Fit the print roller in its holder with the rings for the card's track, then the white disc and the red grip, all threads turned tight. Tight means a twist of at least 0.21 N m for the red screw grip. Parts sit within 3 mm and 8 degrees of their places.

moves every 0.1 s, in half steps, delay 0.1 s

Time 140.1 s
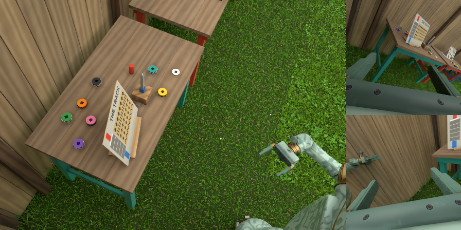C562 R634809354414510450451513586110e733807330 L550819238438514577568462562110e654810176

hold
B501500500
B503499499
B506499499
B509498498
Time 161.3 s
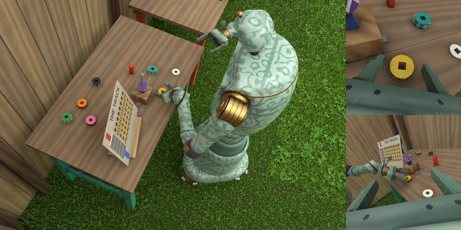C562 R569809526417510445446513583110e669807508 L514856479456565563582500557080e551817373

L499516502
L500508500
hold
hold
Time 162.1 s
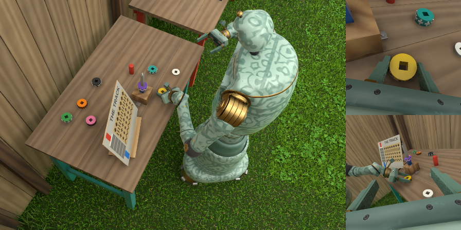C562 R569809526417510445446513583110e669807508 L513859480456565563582500557055e551817374

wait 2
L499470496500498500500
L498436492500494500500
L497408482500486500500e515504496
L494396473501478502500e528510503
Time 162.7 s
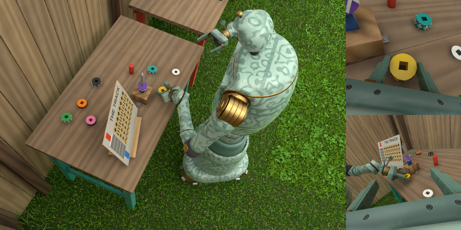C562 R569809526417510445446513583110e669807508 L513851479455565561581500559055e551817373

L490390463501472502500e533514514
L487388460500468500500e535514528
L482388457500466500500e538514545
L477390457500464500500e537514564
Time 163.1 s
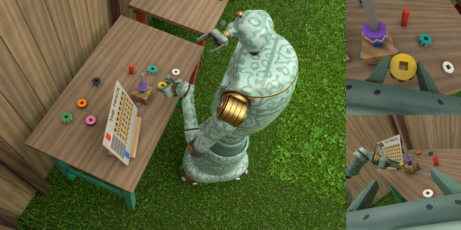C562 R569809526417510445446513583110e669807508 L511828471444564552568500574055e558819378

L469396463498464501500e530510585
L461404472498466501500e519500598
L455424488500474500500e502492589
L457448502501484502500
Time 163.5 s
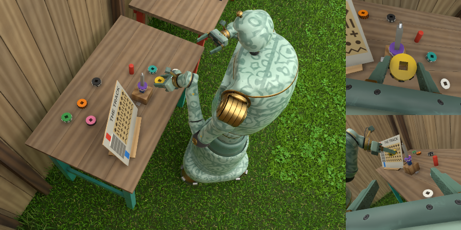C562 R569809526417510445446513583110e669807508 L504808465433565537549500587055e562820396

L473474506501492502500
hold
hold
L502498499
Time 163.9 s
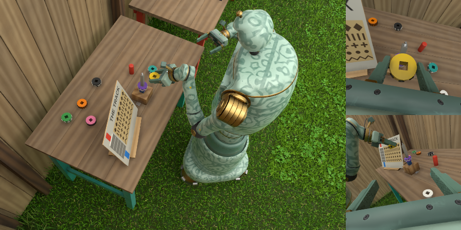C562 R569809526417510445446513583110e669807508 L500803465431564534544500590055e560819400

L496496501
L476488511500498500500
L454482521
L440482529500496500500
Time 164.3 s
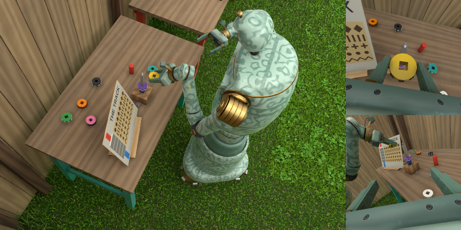C562 R569809526417510445446513583110e669807508 L496801467431564534544500590055e557817404

L438488530500496500500
L450498522
L469506515
L485512506
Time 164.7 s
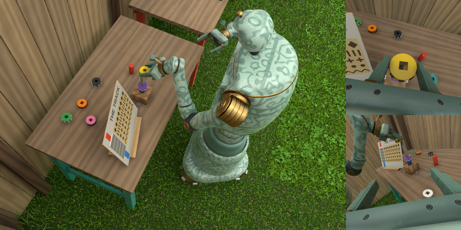C562 R569809526417510445446513583110e669807508 L485800472430564532542500591055e549813407

L494518502
L498524501
L500526500
L502528499
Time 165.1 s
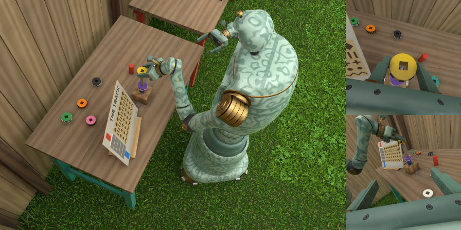C562 R569809526417510445446513583110e669807508 L484804473430564532542500591055e548814404

L502532499
L502542499
L499552498
L499560498
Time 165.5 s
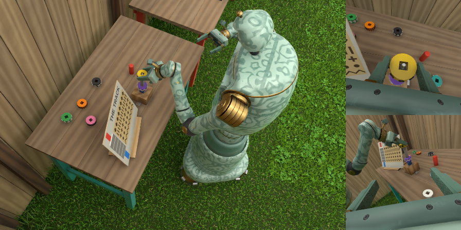C562 R569809526417510445446513583110e669807508 L484812473430564532542500591055e549815399

L502566499
L502564499e509508473
L502556499
L502538499
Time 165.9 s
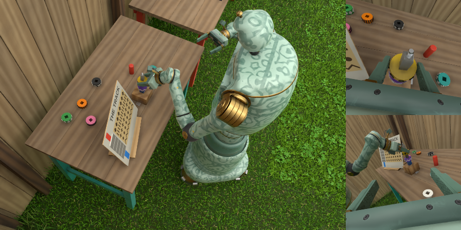C562 R569809526417510445446513583110e669807508 L484825473430564532542500591055e550817393

L502522499
L499510498
L499506498500500500525
hold
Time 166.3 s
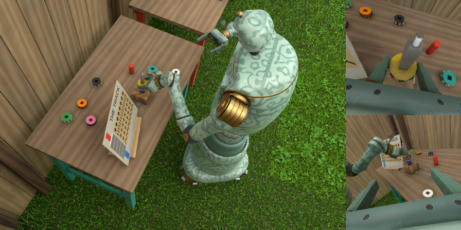C562 R569809526417510445446513583110e669807508 L484830473430564532542500591055e550817392

hold
hold
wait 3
L524482497500502500500
L549466497501506502500
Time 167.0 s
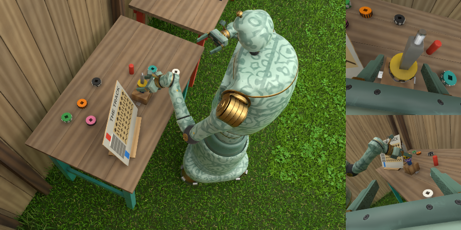C562 R569809526417510445446513583110e669807508 L484830473430564532542500591080e550817392

L567464510501512502500
L571476532499518502500
L568494558499524502500
L557510577501528502500
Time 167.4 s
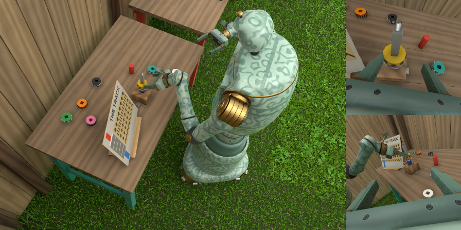C562 R569809526417510445446513583110e669807508 L498824477433563539551501586080e555819393

L541530592500532500500
L522548600498532499500
L505560598499528498500e464478543
L493568593499524498500e465476547
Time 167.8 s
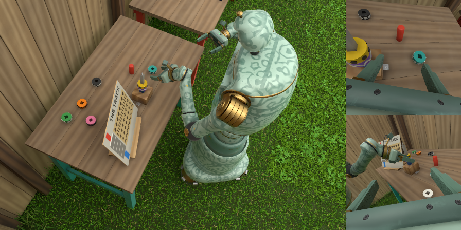C562 R569809526417510445446513583110e669807508 L505831496442563551568502573080e549815400

L485574585499522498500e464472550
L478574577501518496500
L477564558501512496500
L482550540
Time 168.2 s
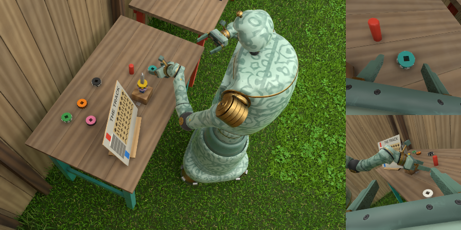C562 R569809526417510445446513583110e669807508 L502846513451565559577501564080e543809411

L491528521502504499500
hold
hold
L499500498
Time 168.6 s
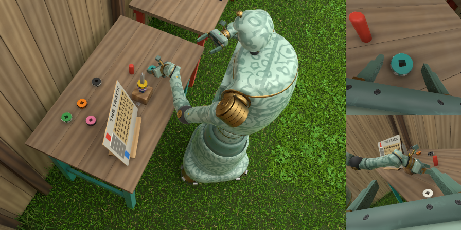C562 R569809526417510445446513583110e669807508 L500851517453564560579500562080e542808414

L498502501
L492514508
L488524516
L490530515
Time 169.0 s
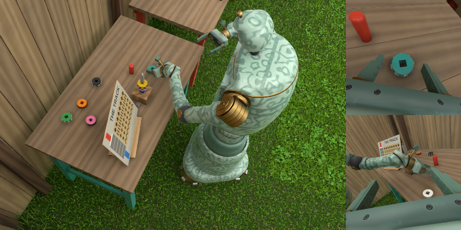C562 R569809526417510445446513583110e669807508 L499853518453564560579500562080e542806416

L493530510
L496522507
L497514503
hold
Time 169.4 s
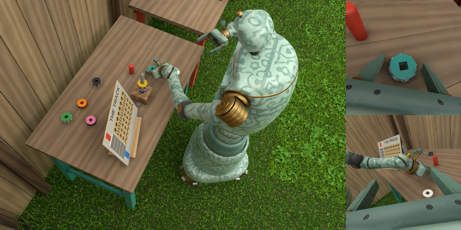C562 R569809526417510445446513583110e669807508 L497858520453564560579500562080e542805420

hold
hold
L499500498500500500462
L500502500
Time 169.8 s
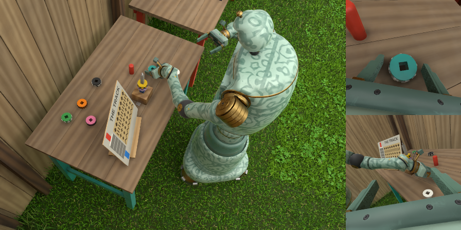C562 R569809526417510445446513583110e669807508 L497859521453564560579500562075e542805420

hold
hold
hold
hold
L503472489500498500500
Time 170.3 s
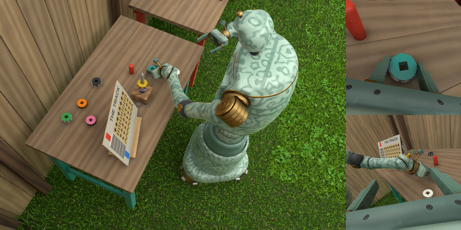C562 R569809526417510445446513583110e669807508 L497859521453564560579500562055e542804420

L503442474
L505420453500496500500
L508414431500494500500
L510416416500492500500e507530423
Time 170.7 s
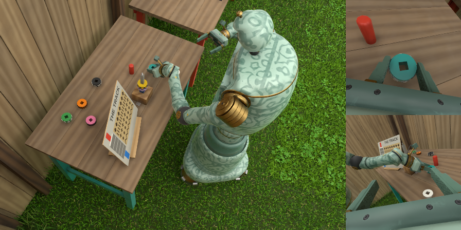C562 R569809526417510445446513583110e669807508 L498845512451564559577500564055e541809408

L509422408500492500500e512526426
L508426404498492501500e513522430
L508428404498492501500
L508430402500492500500
